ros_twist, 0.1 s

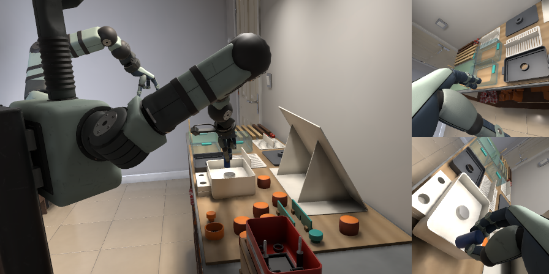R 488 -144 158, 8 -7 -99, 83 55 2, 12, tips 13 28 104, 21 54 105, 6 50 104, -8 36 47. L 498 261 351, 0 0 -100, -100 0 0, 81, tips 13 11 103, 20 -89 104, 6 -89 105, -8 -33 56. Base. Camera -257 -762 462, 70 67 -23, 68 -73 -6

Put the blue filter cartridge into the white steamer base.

right_twist: {linear: {x: 0.053, y: 0.233, z: 0.000}, angular: {x: 0.00, y: -0.04, z: 0.23}}
right_gripper: {position: 0.000}
right_thumb: {thumb_x: 0.000, thumb_y: 0.000, thumb_z: 0.000}
right_index: {index_x: 0.000, index_y: 0.000, index_z: 0.000}
right_middle: {middle_x: 0.000, middle_y: 0.000, middle_z: 0.000}
right_ring: {ring_x: 0.000, ring_y: 0.000, ring_z: 0.000}
left_twist: {linear: {x: 0.000, y: 0.000, z: 0.000}, angular: {x: 0.00, y: 0.00, z: 0.00}}
left_gripper: {position: 0.081}
left_thumb: {thumb_x: 0.000, thumb_y: 0.000, thumb_z: 0.000}
left_index: {index_x: 0.000, index_y: 0.000, index_z: 0.000}
left_middle: {middle_x: 0.000, middle_y: 0.000, middle_z: 0.000}
left_ring: {ring_x: 0.000, ring_y: 0.000, ring_z: 0.000}
cmd_vel: {linear: {x: 0.000, y: 0.000}, angular: {z: 0.00}}
